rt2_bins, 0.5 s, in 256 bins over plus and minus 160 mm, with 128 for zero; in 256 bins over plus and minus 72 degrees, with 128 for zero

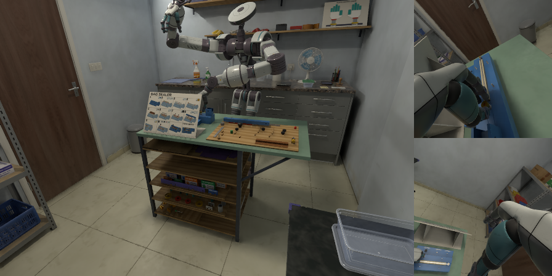R 649 -221 1495, 0 0 -100, 100 0 0, 119, tips 21 -14 152, 30 130 154, 6 130 155. L 627 -13 918, 0 1 -100, -47 88 1, 16, tips 22 -40 152, 33 -75 155, 9 -77 154. Base. Camera 1834 1044 1395, -70 -58 -41, -63 78 -4

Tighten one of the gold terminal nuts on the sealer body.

0 128 128 128 128 128 128 0 128 128 128 128 128 128 128 128 128 127 127 128 128 128 200 216 128 129 129 128 126 128 128 128 128 128 128 128
